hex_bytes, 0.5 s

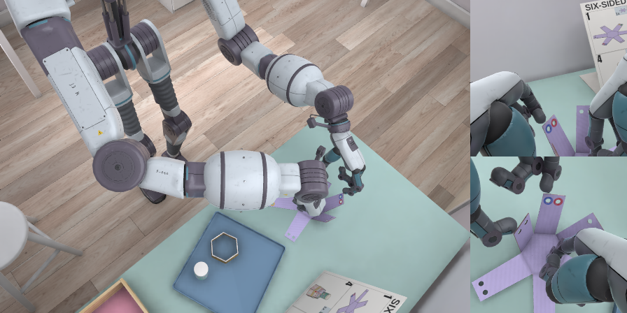R 234 1074 439, -40 82 40, 71 56 -42, 0, tips 44 96 117, 39 131 152, 7 50 80. L 359 1035 463, -17 90 -40, -71 17 68, 34, tips 23 -20 138, 24 -94 138, 9 -54 93. Base. Camera 1932, 5 88 47, 100 -6 0

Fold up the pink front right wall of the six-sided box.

80180081C800800800FFF8008008008188387EA8008008006BB8D77A768B79968FB4F8048098277FC7F380F800800800800800800
